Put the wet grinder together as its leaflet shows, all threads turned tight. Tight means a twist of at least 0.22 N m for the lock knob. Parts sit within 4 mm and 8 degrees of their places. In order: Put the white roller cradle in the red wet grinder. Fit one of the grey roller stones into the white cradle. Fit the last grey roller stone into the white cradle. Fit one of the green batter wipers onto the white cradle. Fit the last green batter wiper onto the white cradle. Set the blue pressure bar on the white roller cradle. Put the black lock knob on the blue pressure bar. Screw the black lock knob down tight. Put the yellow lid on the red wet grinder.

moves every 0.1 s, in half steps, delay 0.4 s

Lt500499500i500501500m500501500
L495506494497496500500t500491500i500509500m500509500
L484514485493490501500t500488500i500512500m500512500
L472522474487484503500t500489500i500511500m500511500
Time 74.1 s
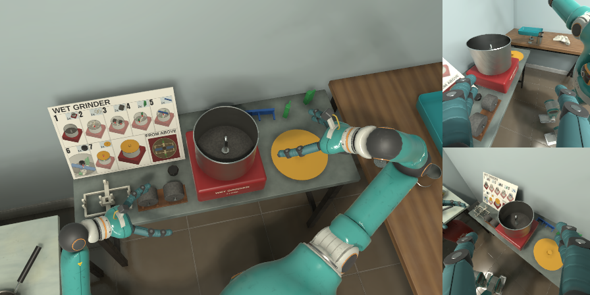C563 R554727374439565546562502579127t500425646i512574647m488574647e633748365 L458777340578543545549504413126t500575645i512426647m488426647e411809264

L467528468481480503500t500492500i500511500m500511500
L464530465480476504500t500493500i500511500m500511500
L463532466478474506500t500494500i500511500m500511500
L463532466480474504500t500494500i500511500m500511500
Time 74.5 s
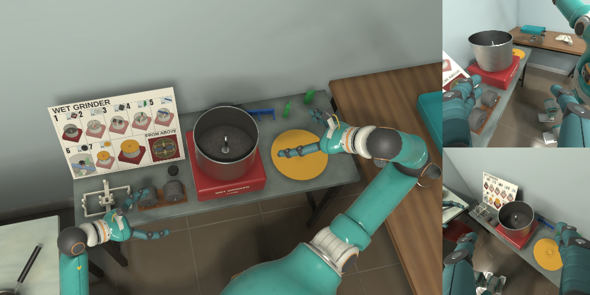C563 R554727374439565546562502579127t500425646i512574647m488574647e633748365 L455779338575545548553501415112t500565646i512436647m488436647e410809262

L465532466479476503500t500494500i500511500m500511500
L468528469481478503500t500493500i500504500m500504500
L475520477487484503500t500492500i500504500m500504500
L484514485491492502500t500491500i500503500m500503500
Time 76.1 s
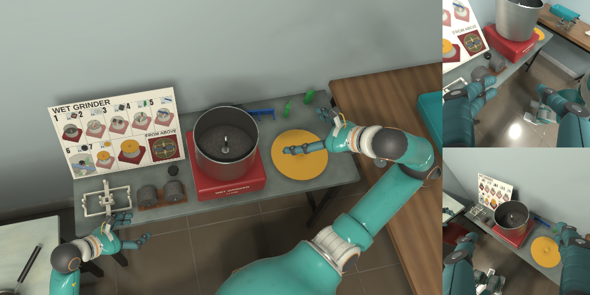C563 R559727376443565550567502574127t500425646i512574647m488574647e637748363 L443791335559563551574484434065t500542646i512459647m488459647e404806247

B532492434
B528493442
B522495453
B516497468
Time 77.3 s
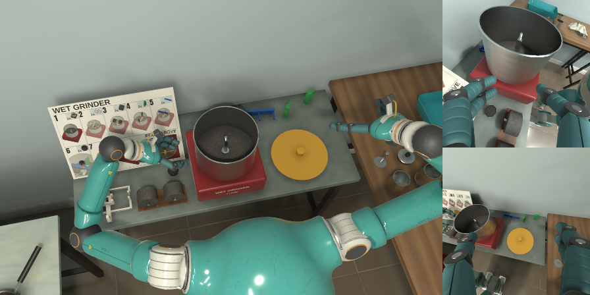C563 R593727387465565568589502545127t500425646i512574647m488574647e661748346 L470791391573563525544484412065t500542646i512459647m488459647e402806329

L482508495500492506500
L463516487499484511500
L445524479499476517500
L435528477497470518500
L435530477496468520500
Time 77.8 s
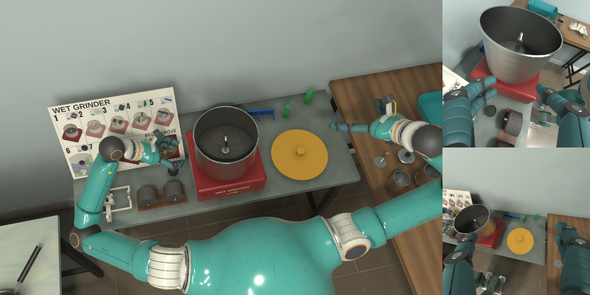C563 R593727388465565568589502545127t500425646i512574647m488574647e661748346 L470791392573563525544484412065t500542646i512459647m488459647e402806328

L438530477495466518500
L439528479493466517500
L440526480491464514500
L445526482488464513500
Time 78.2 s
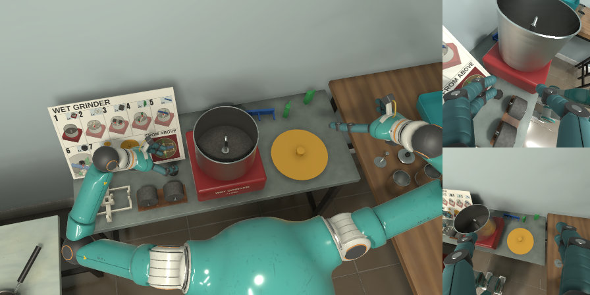C563 R593727388465565568589502545127t500425646i512574647m488574647e661748346 L461795389564569534557488419065t500542646i512459647m488459647e398805317

L446526484486466512500e495492470
L446524484485466510500e496492474
L446524484482466507500e495488476
L446524484480466507500e493480482
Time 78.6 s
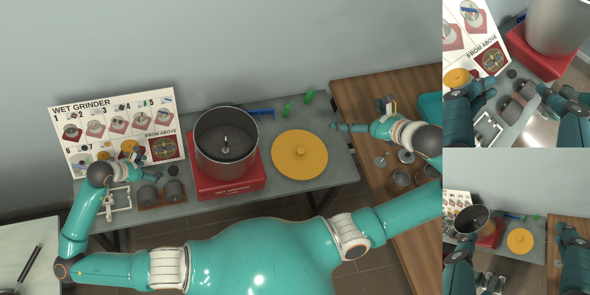C563 R593727388465565568589502545127t500425646i512574647m488574647e661748346 L447802385544578545577493436065t500542646i512459647m488459647e395803305

L449524484477468507500e490474485
L450522485477468507500e486452483
L450522485476470505500e484444485
L448522487476470505500e488454492
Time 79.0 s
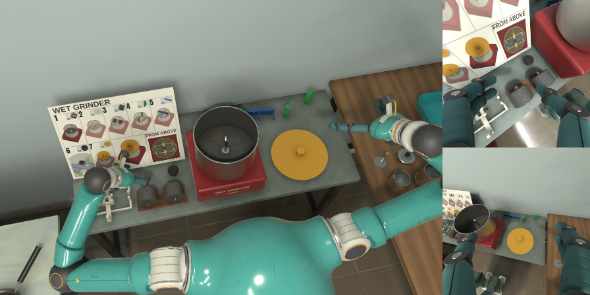C563 R593727388465565568589502545127t500425646i512574647m488574647e661748346 L433808381525586545592493462065t500542646i512459647m488459647e394801298

L450524488474472504500e489448496
L448526487473472505500e489436496
L448528487473474505500
L448530487471474504500
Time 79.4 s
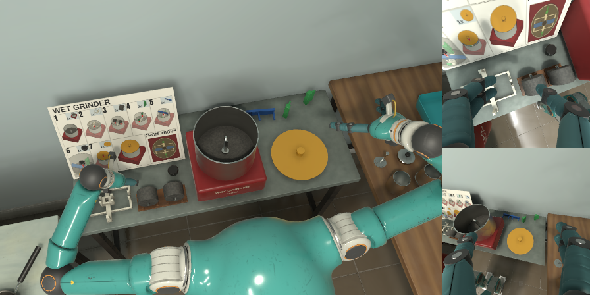C563 R593727388465565568589502545127t500425646i512574647m488574647e661748346 L422813377511594533599493486065t500542646i512459647m488459647e391793295

L451532487471476504500
L462534490480484504500
L478534496490492504500
L492522497496498501500
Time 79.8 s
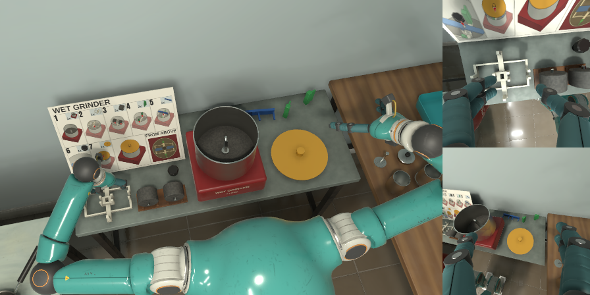C563 R593727388465565568589502545127t500425646i512574647m488574647e661748346 L411819374503599516600496508065t500542646i512459647m488459647e389781295

hold
L500500500
hold
hold
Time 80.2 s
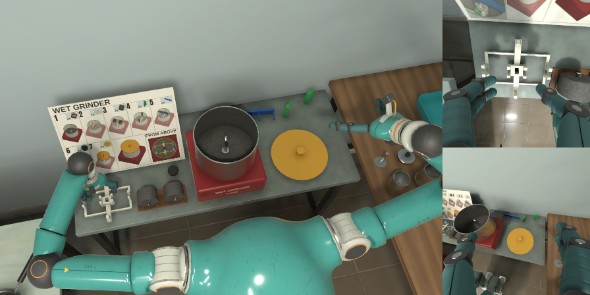C563 R593727388465565568589502545127t500425646i512574647m488574647e661748346 L402826372500600501598500521065t500542646i512459647m488459647e389777298

hold
L502516506
L504532510
L505544512
L504548510
L502548506
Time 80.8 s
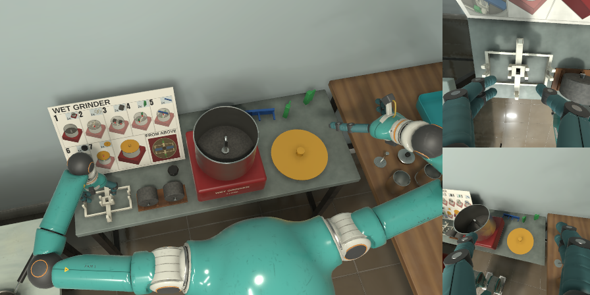C563 R593727388465565568589502545127t500425646i512574647m488574647e661748346 L402828371500600500598500521065t500542646i512459647m488459647e389778298

L501542502
L500534500
L500526500
L499514498
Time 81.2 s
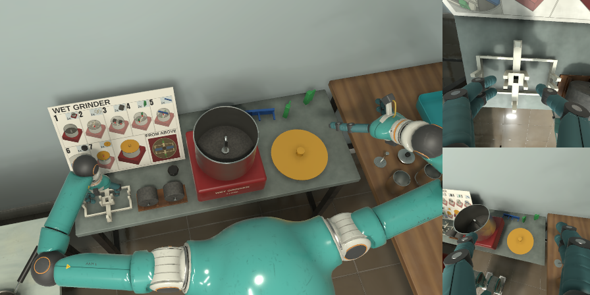C563 R593727388465565568589502545127t500425646i512574647m488574647e661748346 L403836374500600500598500521065t500542646i512459647m488459647e389781300

hold
L500500500
hold
hold
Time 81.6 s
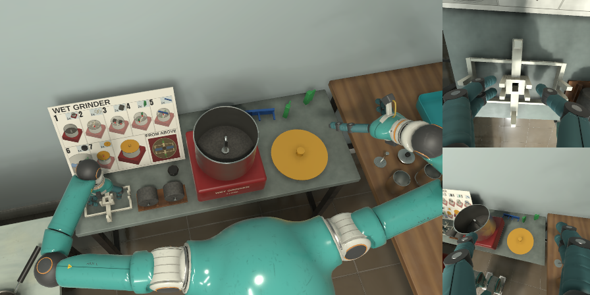C563 R593727388465565568589502545127t500425646i512574647m488574647e661748346 L403843374500600500598500521065t500542646i512459647m488459647e390785300

Lt500492500i500508500m500508500
Lt500488500i500512500m500512500
Lt500489500i500512500m500511500
Lt500491498i500507499m500507499
Lt500479494i500516496m500516496
Lt500486496i500511497m500511497
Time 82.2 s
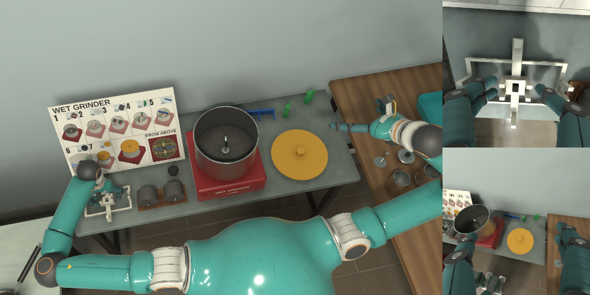C563 R593727388465565568589502545127t500425646i512574647m488574647e661748346 L403844374500600500598500521063t500541646i512460647m488461647e390785300

L500488500t500487497i500512498m500511498
L501468502t500489497i500510498m500510498
L511444504t500490497i500509498m500508498
L526424509t500492498i500507498
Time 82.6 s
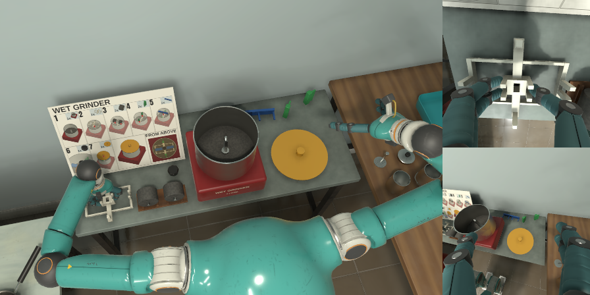C563 R593727388465565568589502545127t500425646i512574647m488574647e661748346 L403844374500600500598500521040t500529645i512471646m488471646e390786300

L543412516m500506499
L555408521t500492499i500506499e500454543
L564408524t500492498i500507499e501446547
L566410524m500507499e505458554
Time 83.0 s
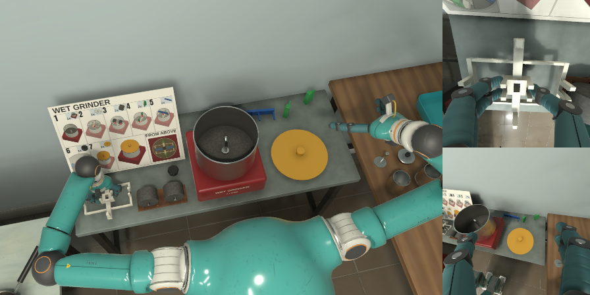C563 R593727388465565568589502545127t500425646i512574647m488574647e661748346 L405836374500600500598500521041t500529645i512471647m488471646e389782300

L568412523e509474562
L566410524e511474565
L568410526t500493499i500506499m500506499e516466571
L568410526m500505499e521460572
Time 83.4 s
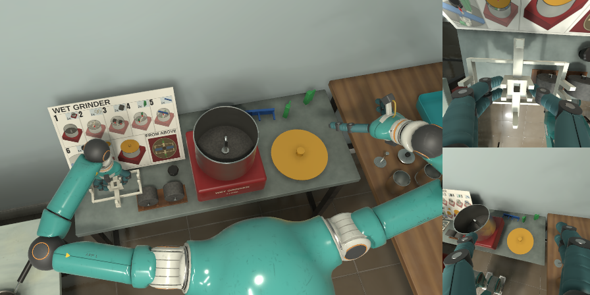C563 R593727388465565568590502545127t500425646i512574647m488574647e661748346 L417816378500600500598500521041t500530645i512471647m488471646e389773309

Re502502499 L569412527e526456573
Re502502499 L570412526i500505499e532450570
L576418527502502499500t500494498e539446569
L584428530t500494499m500504499e546440568
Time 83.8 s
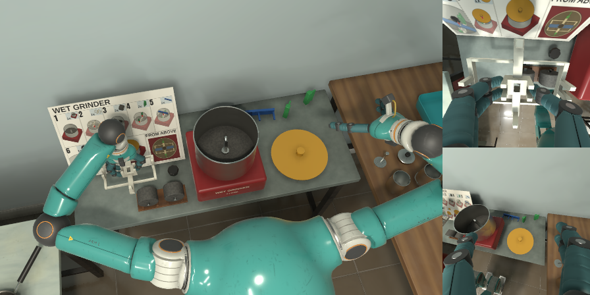C563 R593727388465565568590502545127t500425646i512574647m488574647e661748346 L431797383500600500598500521042t500530645i512471647m488471647e392766323

L593444533t500495499i500504499e552440566
L600460535t500494499e560438562
L604476537i500505499e563440557
L607492537e566444551
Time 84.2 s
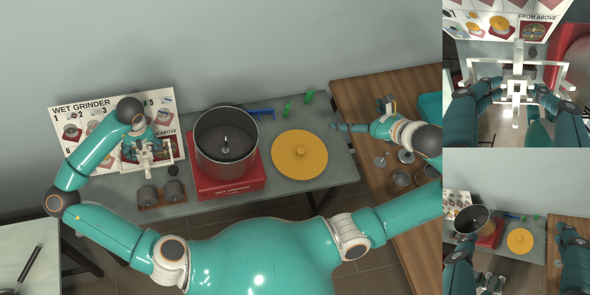C563 R593727388465565568590502545127t500425646i512574647m488574647e662748346 L447780389500600500598500520042t500530645i512471647m488471647e399756338

L607504537t500493498e572454552
L607510537
L602512535503500500500
L596512534
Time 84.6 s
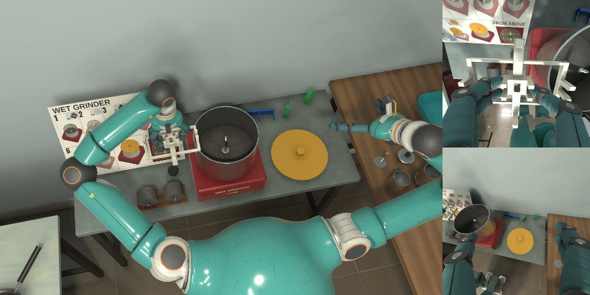C563 R593727388465565568590502545127t500425646i512574647m488574647e661748346 L466773395500600500598500520042t500530646i512471647m488471647e411743352

L579510527i500506499m500506499
L557506520t500492499
L533504511
L512502505
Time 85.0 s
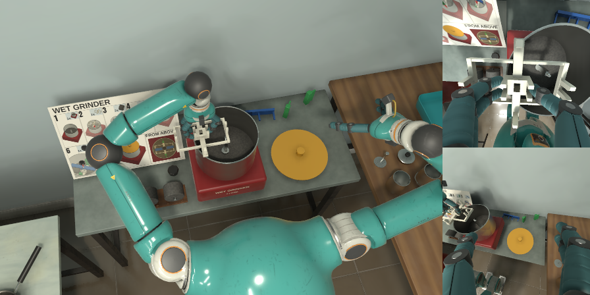C563 R593727388465565568590502545127t500425646i512574647m488574647e661748346 L491775404499600500598501520042t500530645i512471647m488471647e428737364

Lt500493498
Lt500494498i500505499m500505499
Lt500495499i500504499m500504499
hold
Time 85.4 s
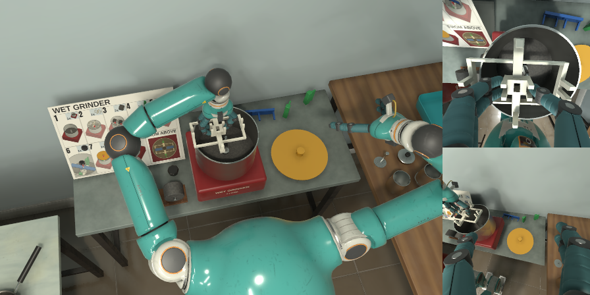C563 R593727388465565568589502545127t500425646i512574647m488574647e661748346 L502776408499600500598500520041t500530646i512471647m488471647e439737371

Lt500494499i500505499
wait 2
L516508500499500498500
L531516499
L534526500497500500500
L527530500
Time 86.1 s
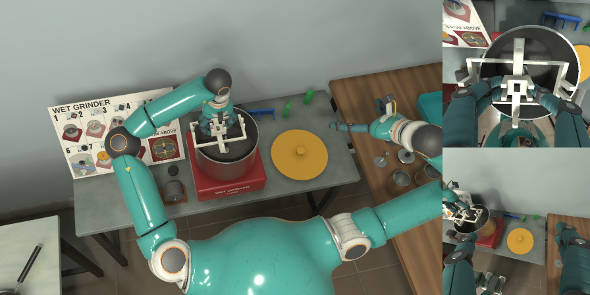C563 R593727388465565568589502545127t500425646i512574647m488574647e661748346 L502776408500600501598500520042t500530646i512471647m488471647e439737371

L513528499
L504524499e498504501
L500520500
L500518500
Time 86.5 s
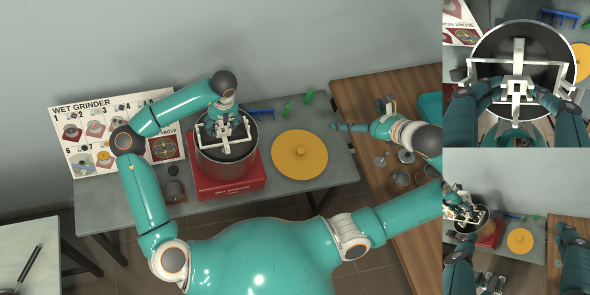C563 R593727388465565568589502545127t500425646i512574647m488574647e661748346 L506778408500600500598500520042t500530646i512471647m488471647e442738373

L500520500
L500520500
L499518498
L499518498
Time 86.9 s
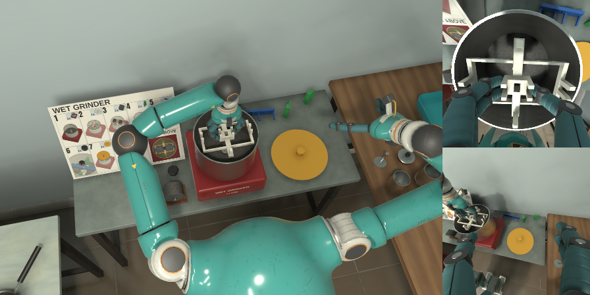C563 R593727388465565568589502545127t500425646i512574647m488574647e662747346 L508784408500600499598500520042t500530646i512471647m488471647e443740374

L500522500
L500526500
L500534500
L500542500
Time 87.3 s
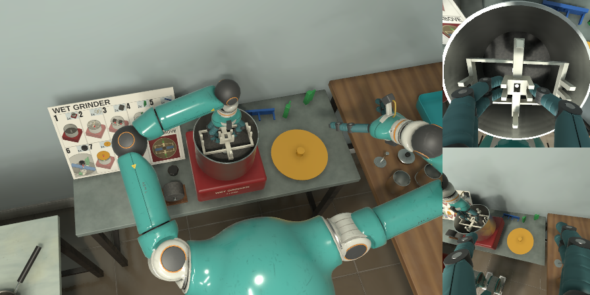C563 R593727388465565568589502545127t500425646i512574647m488574647e662748346 L508788408500600499598500520042t500530646i512471647m488471647e442742374

L500546500
L500546500
L499540498
L500532500
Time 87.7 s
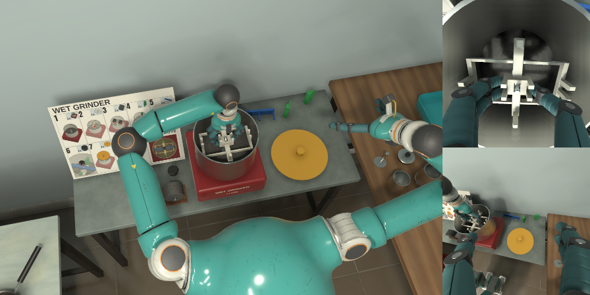C563 R593727388465565568589502545127t500425646i512574647m488574647e662748346 L508794408500600499598500520042t500530646i512471647m488471647e441745375

L502524499
L502518499
L500512500
L499504498
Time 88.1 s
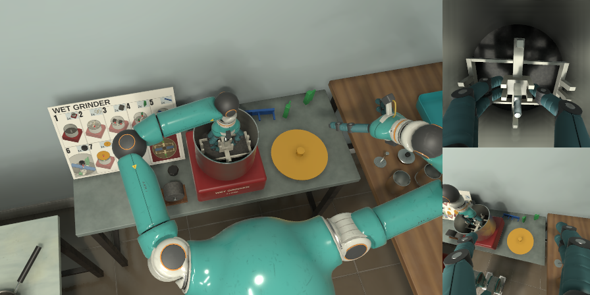C563 R593727388465565568589502545127t500425646i512574647m488574647e662748346 L508804408500600499598500521042t500530646i512471647m488471647e440750376

hold
hold
hold
Lt500497500i500502500m500502500
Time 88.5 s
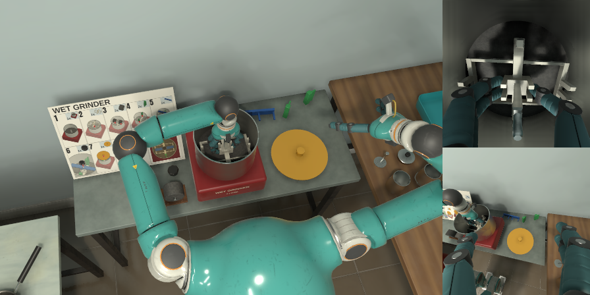C563 R593727388465565568589502545127t500425646i512574647m488574647e662748346 L508808408500600499598500520042t500530646i512471647m488471646e440752376

Lt500499500i500500501m500500501
Lt500502500i500498500m500498500
Lt500503500i500497500m500497500
Lt500504500i500496500m500496500
Lt500508500i500492500m500492500
Lt500510500i500491500m500491500
Lt500507500
hold
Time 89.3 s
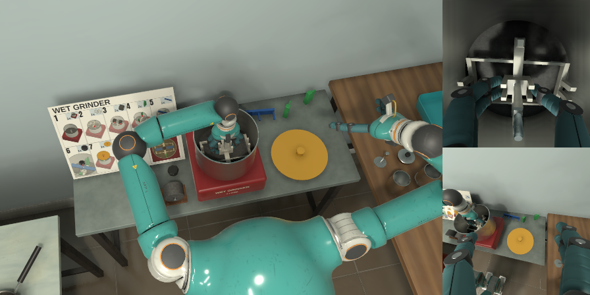C563 R593727388465565568589502545127t500425646i512574647m488574647e662748346 L508808408500600499598500520046t500532646i512469647m488469647e440752376

hold
L501490502
L501470502
L500444500
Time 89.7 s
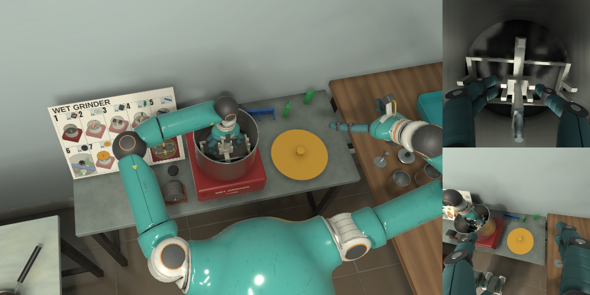C563 R593727388465565568589502545127t500425646i512574647m488574647e662748346 L508809407500600499598500520063t500541646i512461647m488461647e440752376

L497420500
L486408493503500500500t500508500i500492500m500491500e491448481
L467406484509500498500t500509500i500491500
L445416474517500496500m500492500
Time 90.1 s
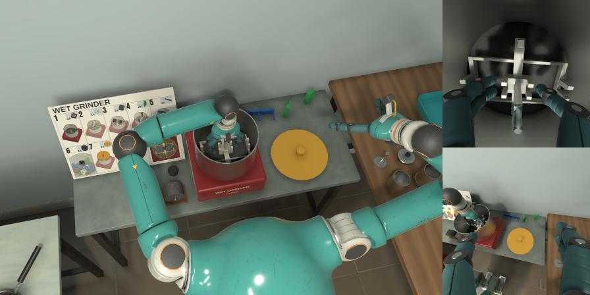C563 R593727388465565568589502545127t500425646i512574647m488574647e662748346 L508806408500600499598500521065t500542646i512459647m488460647e440751376

L426430464524500495500
L414448456527500495500
L407464454527502495500
L403482452523502496500e401502398
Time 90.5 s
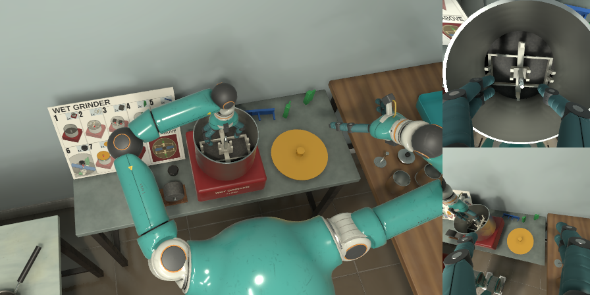C563 R594727388465565568589502545127t500425646i512574647m488574647e661748346 L505788406501600502598499520076t500547646i512454647m488454647e438741372

L400500452519500494500e406512386
L404520454513500494500e416520379
L408540455509502495500
L418558460502502496500
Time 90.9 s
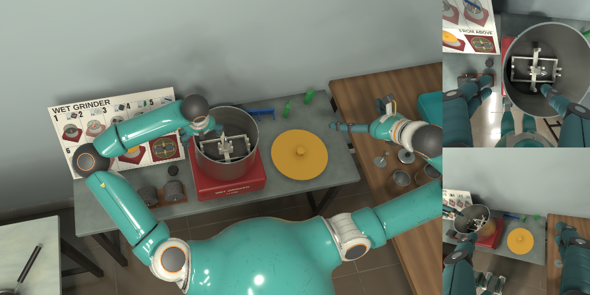C563 R593727388465565568589502545127t500425646i512574647m488574647e661748346 L487775398505597522598490519083t500550646i512451647m488450647e418737356

L424570465495500494500
L430578468488500495500
L431582470483502496500
L433584471478502496500
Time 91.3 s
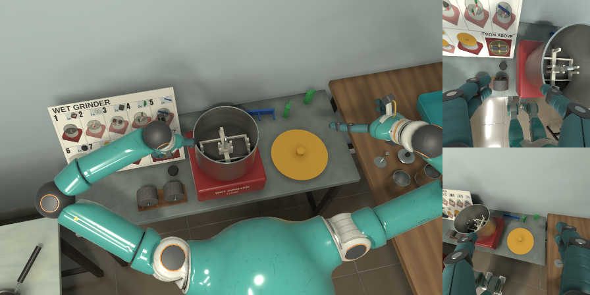C563 R593727388465565568589502545127t500425646i512574647m488574647e662748346 L467779388510594533597484516083t500550646i512451647m488450647e399741330

L434584473475500495500
L439582473473500497500
L448578477476500497500
L461566483480500499500
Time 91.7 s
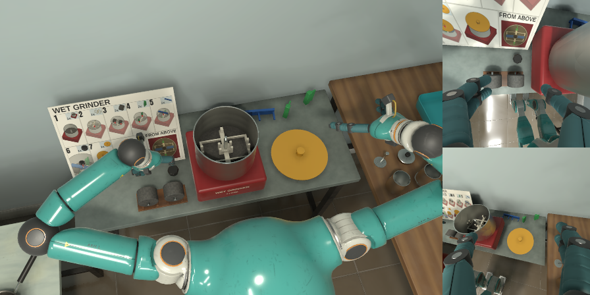C563 R593727388465565568589502545127t500425646i512574647m488574647e662748346 L453793382513595528597482517083t500550646i512451647m488450647e393746310

L481550490489500499500
L495532497496500501500
L499514498
hold
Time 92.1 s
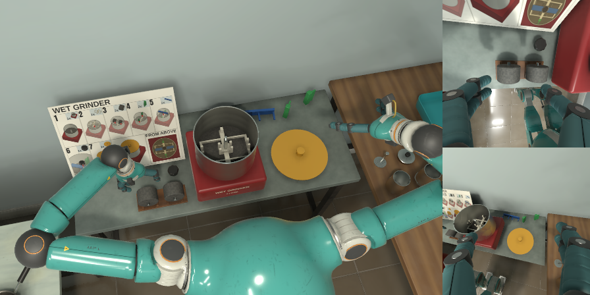C563 R593727388465565568589502545127t500425646i512574647m488574647e662748346 L439813375517598508596482520083t500550646i512451647m488450647e392748305

L500500500
hold
hold
L505518503
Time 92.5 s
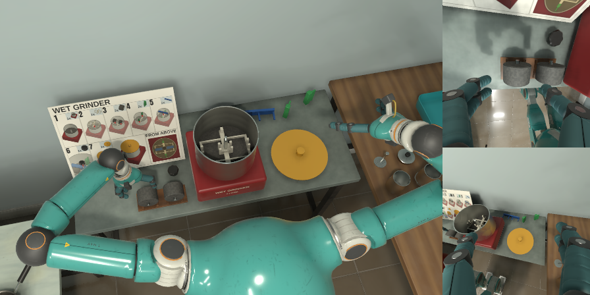C563 R593727388465565568589502545127t500425646i512574647m488574647e662748346 L436821374517598503596483521083t500550646i512451647m488450647e392749307

L510538505
L511550504502500499500
L510552502
L510552502
L510550502
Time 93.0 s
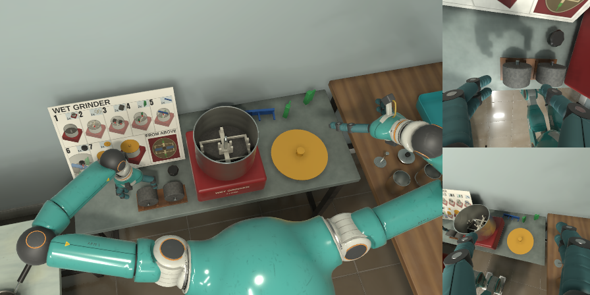C563 R593727388465565568589502545127t500425646i512574647m488574647e662748346 L437823374517599503596483521083t500550646i512451647m488450647e392750307

L507540502
L506528500e502506514
L502516499e502498509
hold
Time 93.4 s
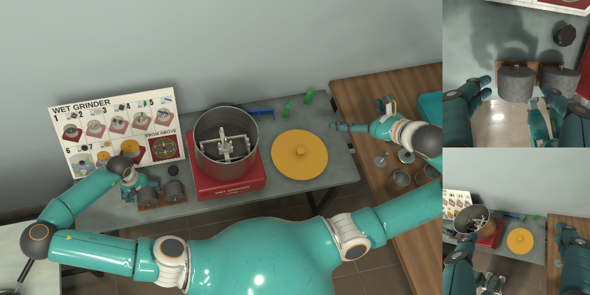C563 R593727388465565568589502545127t500425646i512574647m488574647e662748346 L439833375517598504596482521083t500550646i512451647m488450647e392753311

L500500500
hold
hold
Lt500494500i500508500m500508500
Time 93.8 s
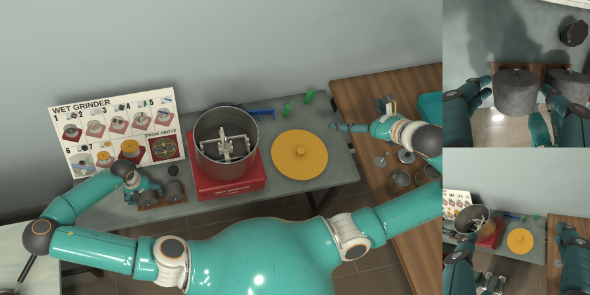C563 R593727388465565568589502545127t500425646i512574647m488574647e662748346 L440840375517598504596482521083t500550646i512451647m488450647e392755314

Li500511500m500511500
hold
Lt500497500i500500499m500505500
Li500503500m500503500
Lt500483498i500514498m500514498
Lt500469493i500525495m500524495
Lt500467491i500526494m500526494
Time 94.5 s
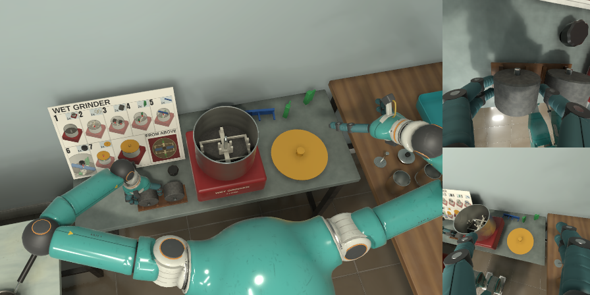C563 R593727388465565568589502545127t500425646i512574647m488574647e662748346 L440840375517598504596482521071t500545646i512458647m488457647e392755314

L498490501t500468492i500526494m500526494
L497470500t500473495i500523496m500522496
L500446503501502502500t500478496i500519497m500519497
L509422508501510502500t500481497i500517497m500517497
L520412514501518502500t500483498i500516498m500516498
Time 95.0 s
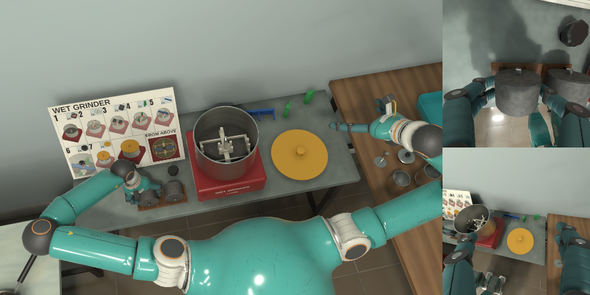C563 R593727388465565568589502545127t500425646i512574647m488574647e662748346 L440840375517598504596482521064t500543645i512461646m488461647e392755314

L534412521501528502500t500484498i500515498m500515498
L541422523501534504500i500514498
L542426524503536503500m500514498
L541430523503536503500
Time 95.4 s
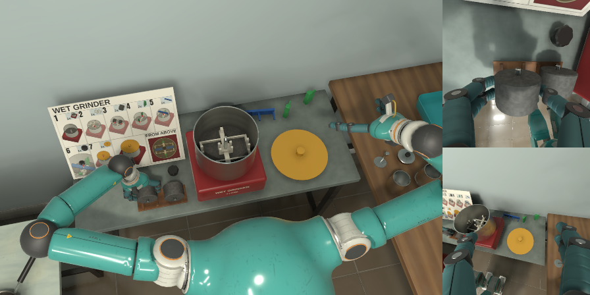C563 R593727388465565568589502545127t500425646i512574647m488574647e662748346 L440830375517599504597483518065t500543645i512461646m488461647e392752312

L541434523503536503500i500515498m500515498
L541438523503536503500e520486554
L541438523503536503500e523484554
L538438522503536503500e525486553
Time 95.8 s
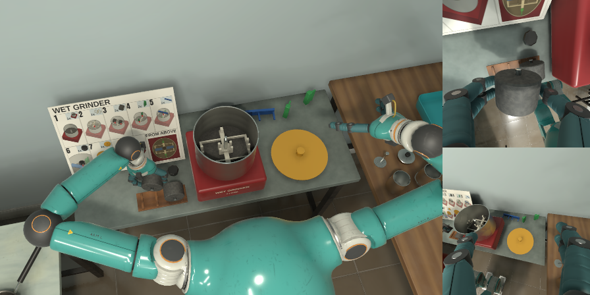C563 R593727388465565568590502545127t500425646i512574647m488574647e662748346 L447815379515599502599485498065t500543645i512461647m488461647e393751320

L540440521503536503500e526486551
L538442520503536503500e531482550
L538440520503536503500e533482550
L538440522503536503500e535482549
